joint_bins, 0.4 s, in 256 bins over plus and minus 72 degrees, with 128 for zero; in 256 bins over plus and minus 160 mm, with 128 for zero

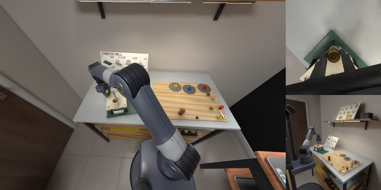R joints -47 52 53 0 75 153, 460 431 121, 0 0 -100, 96 -27 0, 35. Torso joints 521. Base. Camera 17 157 679, 62 2 -78, 3 -100 0

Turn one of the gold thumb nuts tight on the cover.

128 128 128 128 128 43 97 128 128 128 128
